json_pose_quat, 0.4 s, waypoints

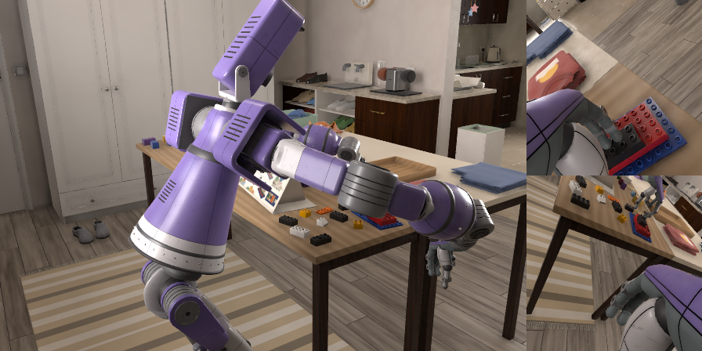R 398 -445 889, 0 0 -100, 47 88 0, 44, tips 14 17 125, 24 76 125, 7 76 125, -10 41 66. L 627 65 872, -12 2 -99, -98 14 12, 45, tips 15 -17 124, 24 -78 126, 6 -78 126, -10 -41 66. Base. Camera -496 -1152 1498, 47 83 -30, 86 -50 -3
{"right": {"position": [0.398, -0.445, 0.889], "rotation": [0.001, -0.241, -0.971, 0.001], "gripper": 0.044, "thumb": [0.014, 0.017, 0.125], "index": [0.024, 0.076, 0.125], "middle": [0.007, 0.076, 0.125], "ring": [-0.010, 0.041, 0.066]}, "left": {"position": [0.627, 0.065, 0.872], "rotation": [0.040, 0.652, -0.755, -0.048], "gripper": 0.045, "thumb": [0.015, -0.017, 0.124], "index": [0.024, -0.078, 0.126], "middle": [0.006, -0.078, 0.126], "ring": [-0.010, -0.041, 0.066]}, "base": [0.000, 0.000, 0.000]}

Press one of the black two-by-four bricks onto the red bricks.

{"right": {"thumb": [0.015, 0.016, 0.125], "ring": [-0.010, 0.041, 0.065]}, "left": {"position": [0.624, 0.066, 0.866], "rotation": [0.044, 0.652, -0.756, -0.043], "gripper": 0.044, "index": [0.024, -0.077, 0.126], "middle": [0.006, -0.077, 0.126], "ring": [-0.010, -0.041, 0.065]}}
